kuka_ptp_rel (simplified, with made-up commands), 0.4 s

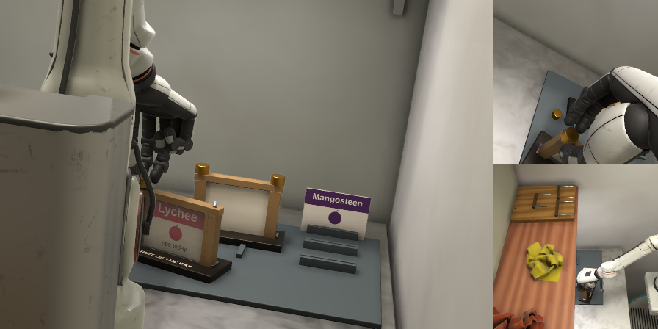R joints -13 2 124 -51 29 55, 600 72 152, 3 -2 -100, 97 -25 3, 28, tips 21 42 177, 34 91 178, 9 91 178, -14 57 94, -31 56 84. Torso joints 555. Base. Camera -702 -246 563, 96 11 -27, 14 -98 12

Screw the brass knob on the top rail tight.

PTP_REL {A1 3.88, A2 -0.79, A3 0.94, A4 20.29, A5 -8.31, A6 -26.14}
GRIP(28.4)
